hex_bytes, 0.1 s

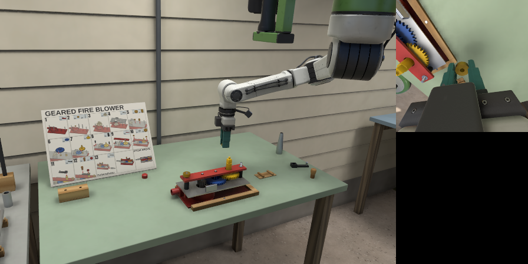R 129 466 1190, 0 100 0, -15 0 99, 26. Base. Camera 609, 1 33 94, 100 -4 0

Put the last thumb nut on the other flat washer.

800800800800800800D9A7817C7804
